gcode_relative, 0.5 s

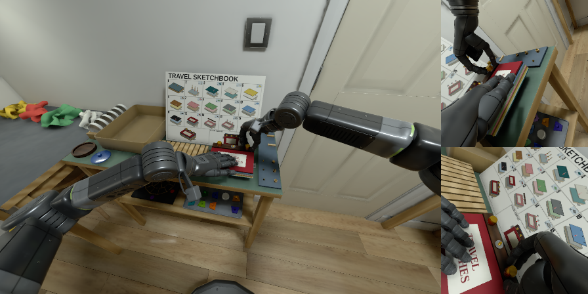R 589 -68 878, -1 4 -100, 81 59 2, 22, tips 14 28 124, 24 64 125, 6 65 125, -10 40 62, -22 39 56. L 454 54 832, 9 -8 -99, -67 73 -12, 30, tips 56 -104 75, 27 -143 96, 4 -153 102, -18 -145 98, -40 -123 85. Base. Head 4 33. Camera 171 6 1257, 73 6 -68, 7 -100 -1

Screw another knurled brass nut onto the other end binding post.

T1 G91 G1 X0.9 Y-1.2 Z0.0 A-1.0 B-2.1 C46.5 S21.2
T1 M100 (thumb) 0.9 0.6 0.2
T1 M100 (index) 0.0 1.8 1.0
T1 M100 (ring) 0.1 -0.2 2.4
T1 M100 (little) 0.1 -0.3 3.0
T2 G91 G1 X0.0 Y0.0 Z0.0 A0.0 B0.0 C0.0 S14.7
T2 M100 (middle) 0.2 -0.5 -1.1
